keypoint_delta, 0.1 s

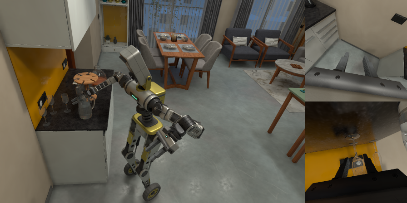R -657 1122 1532, -81 40 -42, 46 0 -89, 42. L 49 684 587, -71 64 -30, -39 0 92, 42. Base. Camera 1211, 5 57 82, 100 -9 0

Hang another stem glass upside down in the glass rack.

R481508492500500499500500499 L500500500 B500500500
